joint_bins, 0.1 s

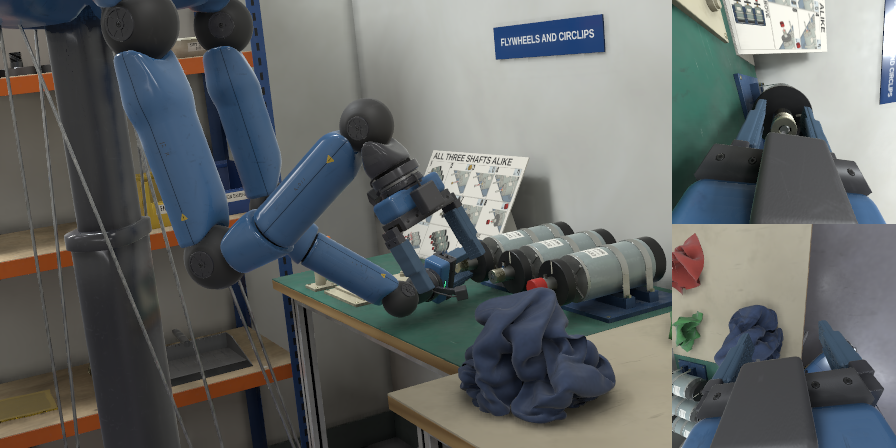R joints 12 6 125 0 -105 33, 506 -306 260, 43 -9 -90, -65 -72 -24, 94. L joints 12 2 51 -128 -58 -148, 490 452 80, 59 80 11, 20 -27 94, 50. Torso joints 753. Camera 595 -1547 562, -19 97 -18, 98 17 -11

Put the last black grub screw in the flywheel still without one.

128 128 128 128 128 128 255 126 121 137 131 128 125 135 128
